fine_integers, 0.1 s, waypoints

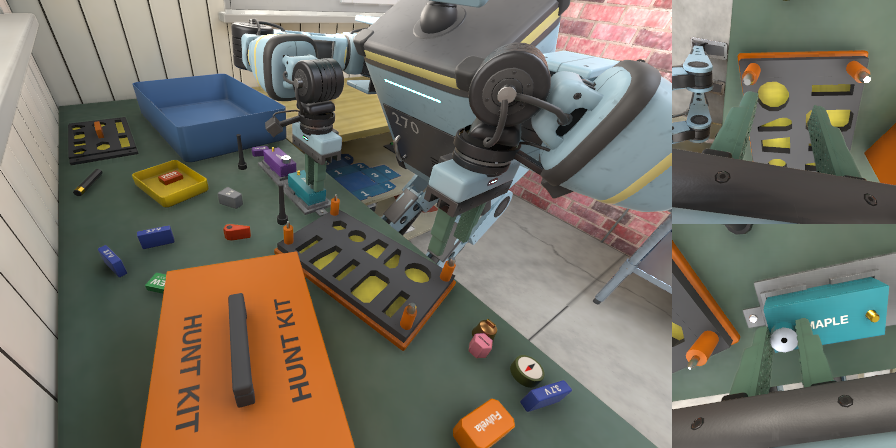R 413 -7 62, 0 0 -100, 3 -100 0, 22. L 385 319 136, -1 1 -100, 100 0 -1, 45. Base. Camera 725 497 419, -47 -63 -62, -83 56 7
41266,-697,6231,31400,421,-9,2196,38462,31937,13615,-22090,-22176,28,4522,0,0,0

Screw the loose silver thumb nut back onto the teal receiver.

41222,-663,6023,28803,-12520,-18,1576,38492,31896,13665,-22091,-22176,32,4522,20,-34,9
